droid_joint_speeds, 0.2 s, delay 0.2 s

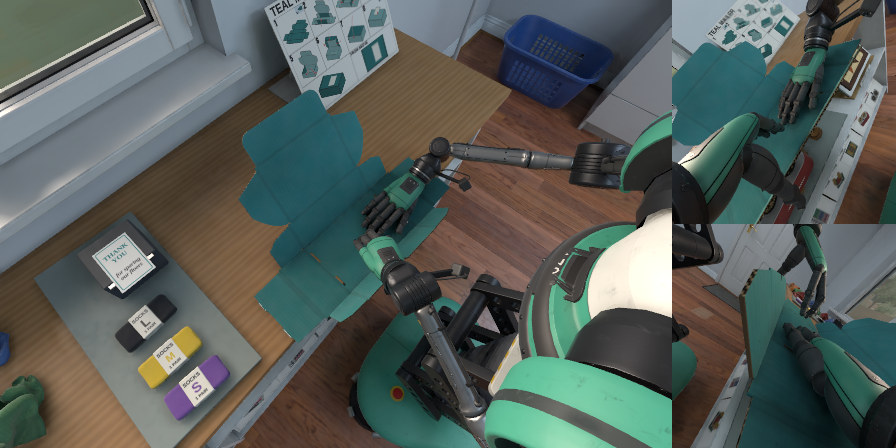R joints 14 38 -31 86 101 -61 -90, 390 -120 730, 3 38 -92, 6 92 38, 30, tips 56 104 74, 26 144 96, 4 154 101, -17 146 95, -40 123 85. L joints -18 3 -25 131 1 -67 -13, 333 26 816, 9 -3 -100, -83 56 -9, 96, tips 12 13 122, 21 -102 125, 4 -107 125, -13 -107 122, -28 -105 102. Torso joints 283. Base. Camera 248 317 1545, 27 -37 -89, -77 -64 3

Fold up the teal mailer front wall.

[0.00, 0.01, 0.00, 0.01, 0.00, 0.00, 0.01, 0.85, 0.000, 0.000, 0.000, 0.000, 0.000, 0.000, 0.000, 0.000, 0.000, 0.003, -0.004, 0.009, 0.000, 0.000, 0.000, 0.47, -0.05, -0.17, -0.28, -0.24, -0.65, 0.63, 0.10, 0.006, -0.003, 0.001, 0.000, 0.000, 0.000, 0.000, 0.000, 0.000, 0.000, 0.000, 0.000, 0.000, 0.000, 0.000, -0.001, 0.000, 0.000, 0.00]
